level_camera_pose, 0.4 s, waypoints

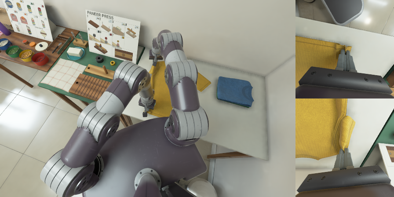R 51 798 682, -6 97 22, -100 -6 -2, 4. L -3 842 324, 0 100 1, -95 0 32, 3. Base. Camera 869, 0 90 43, 100 0 0
R513700421494597522400494498004 L499710331500600501405500532003 B500500500

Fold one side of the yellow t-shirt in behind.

R523691417494597523402490518002 L502708330500600501405500532002
